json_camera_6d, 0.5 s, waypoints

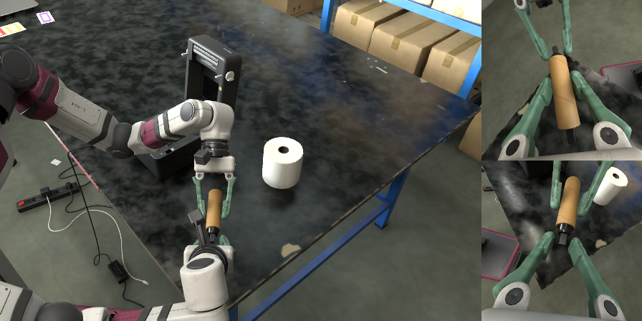R -58 172 834, 0 -7 100, 100 1 0, 27. L -58 113 882, -1 100 -7, -100 -1 0, 30. Camera 864, 1 -72 -70
{"right": {"position": [-0.058, 0.172, 0.834], "rotation": [0.010, -0.997, -0.075, 1.000, 0.010, 0.005], "gripper": 0.027}, "left": {"position": [-0.058, 0.113, 0.882], "rotation": [0.003, -0.074, -0.997, -1.000, -0.011, -0.002], "gripper": 0.030}}

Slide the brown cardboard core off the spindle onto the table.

{"right": {"position": [-0.058, 0.172, 0.834], "rotation": [0.009, -0.997, -0.075, 1.000, 0.009, 0.004], "gripper": 0.000}, "left": {"position": [-0.058, 0.113, 0.882], "rotation": [0.003, -0.073, -0.997, -1.000, -0.011, -0.002], "gripper": 0.026}}
